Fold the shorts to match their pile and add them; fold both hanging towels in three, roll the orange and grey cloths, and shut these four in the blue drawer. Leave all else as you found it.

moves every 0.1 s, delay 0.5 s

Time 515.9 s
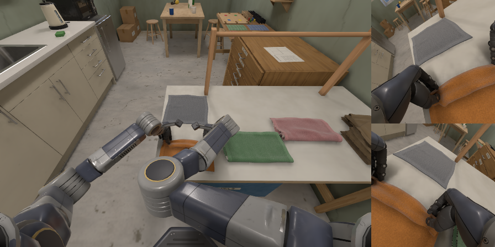C548 R524651354485598488501512599009t515526625i521547625m504552627r487550622l472552609e488579276 L479651358516598488500488401009t515473624i521451625m503448626r487452621l472448609e413612285 E500548

R500503500i496478487 Li497522488
Rt505544476m497489494 Lt506456476i497523487m499515492
hold
L500504499t506455476
hold
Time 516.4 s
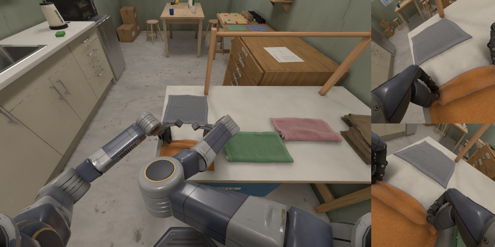C548 R524651354485598488501512599000t516532624i521547624m508547624r487547622l473549609e488579276 L479651358516598488500488401001t516468624i521454624m506450626r487453621l473451609e413612286 E500548

R501504500 L500503500m501515492
hold
R501503499
hold
Lt506455476
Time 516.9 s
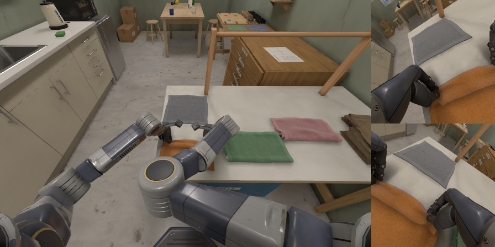C548 R524651354485598488501512599000t516532624i521547625m506547624r487547622l473549609e488579276 L479651358516598488500488401001t516468624i521453624m505450626r487453621l473451609e413612285 E500548

hold
R501504499
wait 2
R501501499503500501500 L500500499503500500500m503514492
R501498498505500501500 L500497497506500501500
R501495497507500500500m499489494 L500494496508500501500
R502492496509499500500 L500492496509500500500
R502491494510499500500 L499491495510500500500
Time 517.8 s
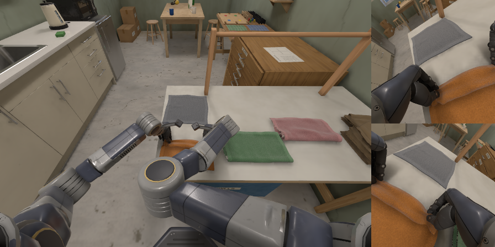C548 R524651354485598488501512599000t516532624i521547625m506547624r487547622l473549609e488579276 L479651358516598488500488401000t516467624i521453625m503452626r487453621l473451609e413612286 E500548

R502491494510500500500 L499491494511500500500
R501493494511500500500 L499492493511500500500
R501495494511500500500e498512481 L500494493511500500500
R501495493512500500500m501489494e499514479 L500495493512500500500e499509480
R501496492512500500500 L500496492512500500500
